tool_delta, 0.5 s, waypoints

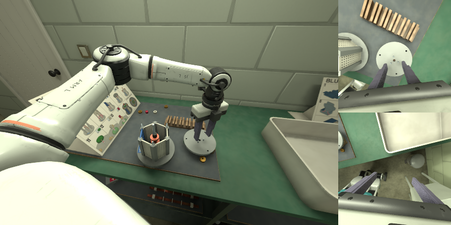R 462 200 -7, 0 100 0, 85 0 -53, 128. L 149 391 335, 0 100 0, 93 0 37, 52. Head 32 38. Camera 489, 0 62 79, 100 0 0

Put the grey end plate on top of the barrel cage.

R500500500500500500500 L500500532500500499500
